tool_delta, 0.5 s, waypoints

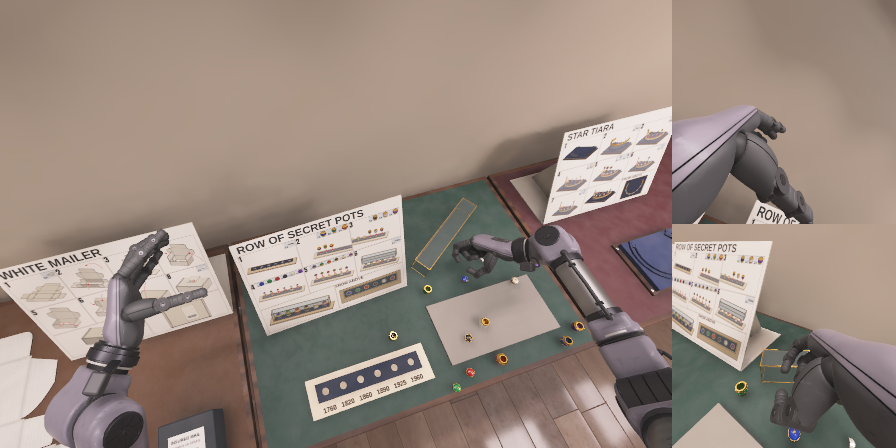R 343 780 314, -45 84 -29, -55 0 84, 11, tips 16 28 109, 23 65 110, 5 44 75, -11 40 66, -27 37 60. L -257 470 191, 73 13 67, 62 28 -73, 96, tips 15 12 123, 26 -105 124, 5 -106 125, -16 -106 122, -40 -102 103. Base. Head -17 60. Camera 877, 0 87 50, 100 0 0

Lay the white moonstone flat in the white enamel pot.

R500500500500500500501t500500500i500500500m500500500r500500500l500500500 Lt500500500 B500431500
